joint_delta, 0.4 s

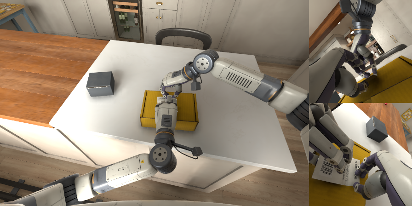R joints 67 37 -74 93 87 -58 -26, 554 -71 93, 1 0 -100, 27 96 0, 15, tips 14 31 123, 23 60 124, 6 61 124, -9 40 62, -21 40 55. L joints 18 11 -70 113 -62 -71 72, 476 -66 115, 80 -9 -60, -60 6 -80, 28, tips 14 -25 124, 24 -67 125, 6 -68 125, -10 -40 66, -21 -39 59. Torso joints 928. Base. Head 0 52. Camera 122 -2 592, 62 0 -79, 0 -100 0

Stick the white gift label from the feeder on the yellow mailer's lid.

R494498498493501504493510t501497501i501507501m500505501r500500503l500500503 L487499500521514487478501t501499500i500500500m500500500r500500501l500500500 B500500500
